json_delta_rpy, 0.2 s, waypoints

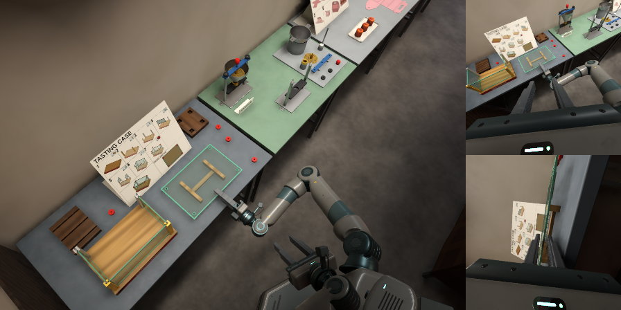R 680 -368 32, 92 -39 0, 0 0 -100, 19. L 376 -111 454, 50 -50 -71, -71 -71 0, 45. Base. Camera 512 184 1437, 10 -48 -87, -95 -31 6

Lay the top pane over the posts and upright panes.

{"right": {"position": {"x": -0.1, "y": 0.1, "z": -0.1}, "rotation": {"roll": -0.1, "pitch": 0.0, "yaw": 0.0}, "grip": 0.00}, "left": {"rotation": {"roll": 0.0, "pitch": 0.1, "yaw": 0.0}}}
